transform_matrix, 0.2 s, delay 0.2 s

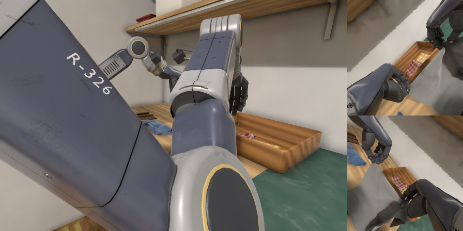R 604 -59 941, 18 10 -98, 86 46 21, 0, tips 16 42 121, 21 57 124, 4 58 124, -13 55 122, -28 56 109. L 604 121 941, 20 -6 -98, -93 28 -21, 0, tips 16 -41 122, 21 -54 124, 4 -54 124, -13 -51 122, -27 -53 109. Base. Camera 193 -390 1070, 56 78 -27, 81 -58 1
right matrix: -0.469 0.864 0.184 0.604 0.883 0.459 0.097 -0.059 0.000 0.209 -0.978 0.941; gripper: 0.000; thumb: 0.016 0.042 0.121; index: 0.021 0.057 0.124; middle: 0.004 0.058 0.124; ring: -0.013 0.055 0.122; little: -0.028 0.056 0.109
left matrix: -0.291 -0.935 0.203 0.604 -0.957 0.285 -0.063 0.121 0.001 -0.213 -0.977 0.941; gripper: 0.000; thumb: 0.016 -0.041 0.122; index: 0.021 -0.054 0.124; middle: 0.004 -0.054 0.124; ring: -0.013 -0.051 0.122; little: -0.027 -0.053 0.109
base: 0.000 0.000 0.000

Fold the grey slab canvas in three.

right matrix: -0.469 0.861 0.197 0.637 0.883 0.456 0.109 -0.060 0.003 0.225 -0.974 0.911; gripper: 0.001; thumb: 0.016 0.045 0.120; index: 0.021 0.054 0.123; middle: 0.004 0.057 0.124
left matrix: -0.292 -0.930 0.221 0.637 -0.956 0.284 -0.067 0.121 -0.001 -0.231 -0.973 0.912; thumb: 0.017 -0.046 0.120; index: 0.021 -0.049 0.122; middle: 0.004 -0.053 0.124; ring: -0.013 -0.052 0.122
